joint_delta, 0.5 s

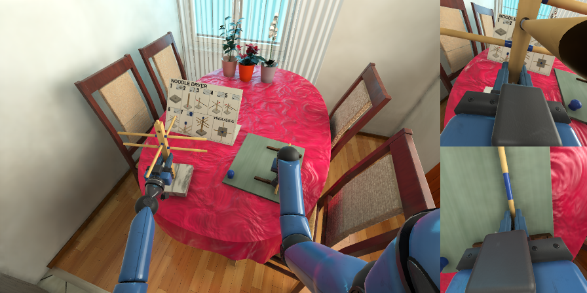R joints 20 21 84 -7 -85 18, 596 -434 30, 28 -23 -93, -62 -78 0, 10. L joints -11 11 84 66 -11 -65, 709 53 167, 93 -36 2, -36 -93 0, 23. Torso joints 610. Base. Head -14 45. Camera 110 -20 782, 69 -18 -70, -25 -97 0

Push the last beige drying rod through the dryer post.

R499508538500455496490 L501499501490498510477 B500500500
